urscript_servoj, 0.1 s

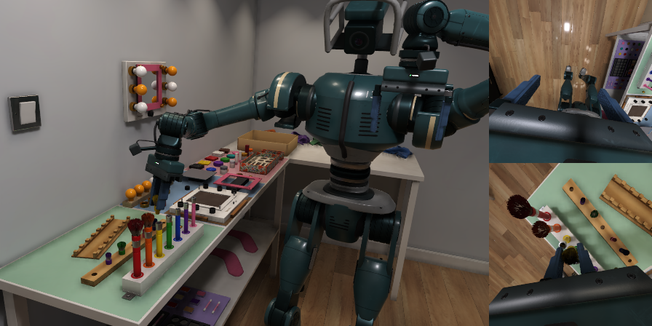R joints 44 62 -40 102 62 -92 48, 485 -383 181, 23 -7 -97, -34 -94 -1, 26. L joints 133 43 -102 107 -56 98 -117, 379 173 438, 0 0 -100, 0 -100 0, 110. Torso joints 460. Base. Camera 1166 226 556, -85 -45 -27, -48 88 5
servoj([0.7608, 1.0789, -0.6905, 1.7832, 1.0770, -1.5976, 0.8355]) # right
rq_move(196) # right
servoj([2.3156, 0.7568, -1.7888, 1.8674, -0.9736, 1.7096, -2.0472]) # left
rq_move(0) # left
set_torso([0.460])
set_base([0.000, 0.000, 0.0000])

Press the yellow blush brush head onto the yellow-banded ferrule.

servoj([0.8089, 1.0043, -0.7169, 1.7171, 1.0657, -1.6352, 0.7925]) # right
rq_move(255) # right
servoj([2.3162, 0.7564, -1.7883, 1.8676, -0.9725, 1.7098, -2.0464]) # left
set_base([0.000, 0.000, -0.0002])
